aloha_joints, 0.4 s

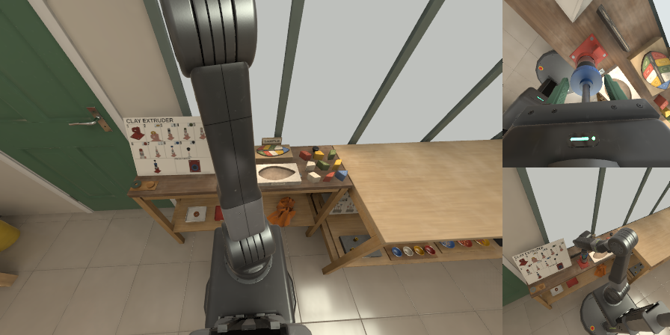R joints -17 23 102 0 55 144, 452 53 201, 0 0 -100, 81 -59 0, 68. Torso joints 478. Base. Camera -91 -3 717, 66 -3 -75, -4 -100 0
[-0.302, 0.407, 1.779, -0.003, 0.956, 2.509, 0.62, 0.478, 0.000, 0.000, 0.000]

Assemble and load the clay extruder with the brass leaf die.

[-0.301, 0.407, 1.781, -0.004, 0.952, 1.564, 0.62, 0.478, 0.000, 0.000, 0.000]
